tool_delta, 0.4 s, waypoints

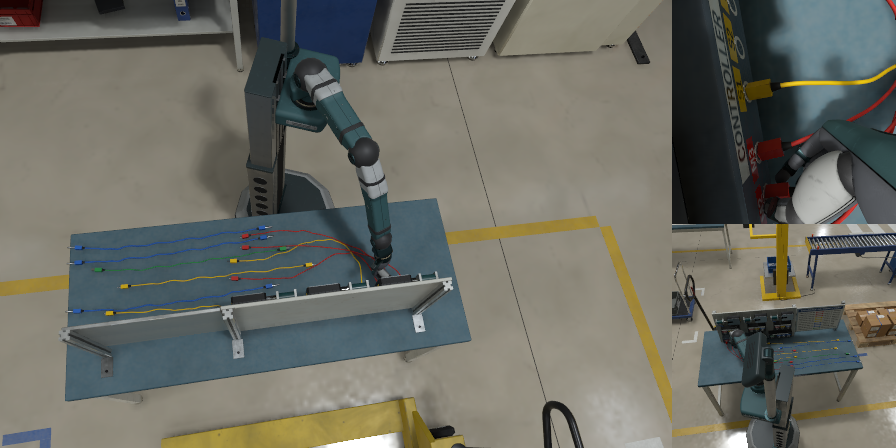R 418 1847 491, 59 43 -68, -39 89 22, 7, tips 13 32 123, 15 64 125, 7 43 72. Base. Camera 2802, 10 92 37, 99 -11 0

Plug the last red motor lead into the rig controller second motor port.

R500499500502500499512t507490502i500504501m500500502 B500500500
